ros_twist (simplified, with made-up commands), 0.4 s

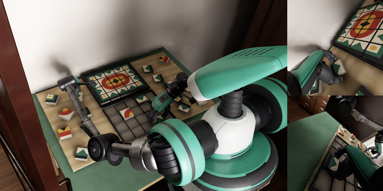R 383 16 33, -1 8 -100, 0 100 8, 45, tips 14 16 124, 24 75 125, 6 75 125, -11 43 56, -22 42 51. L 700 282 27, 2 -1 -100, -90 43 -2, 57, tips 15 -11 125, 24 -83 125, 6 -82 125, -10 -40 66, -21 -39 60. Base. Camera -258 570 1070, 56 -40 -72, -52 -85 7

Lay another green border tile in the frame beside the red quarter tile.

right_twist: {linear: {x: 0.000, y: 0.000, z: 0.000}, angular: {x: 0.00, y: 0.00, z: 0.00}}
right_gripper: {position: 0.048}
right_thumb: {thumb_x: -0.002, thumb_y: -0.055, thumb_z: 0.010}
right_index: {index_x: 0.003, index_y: 0.033, index_z: 0.006}
right_middle: {middle_x: 0.001, middle_y: 0.033, middle_z: 0.008}
right_ring: {ring_x: 0.000, ring_y: 0.000, ring_z: 0.000}
right_little: {little_x: 0.000, little_y: 0.000, little_z: 0.000}
left_twist: {linear: {x: 0.000, y: 0.000, z: 0.000}, angular: {x: 0.00, y: 0.00, z: 0.00}}
left_gripper: {position: 0.046}
left_thumb: {thumb_x: 0.000, thumb_y: -0.004, thumb_z: 0.000}
left_index: {index_x: 0.000, index_y: 0.022, index_z: 0.000}
left_middle: {middle_x: 0.000, middle_y: 0.021, middle_z: 0.000}
left_ring: {ring_x: 0.000, ring_y: 0.000, ring_z: 0.000}
left_little: {little_x: 0.000, little_y: 0.000, little_z: 0.000}
cmd_vel: {linear: {x: 0.000, y: 0.000}, angular: {z: 0.000}}
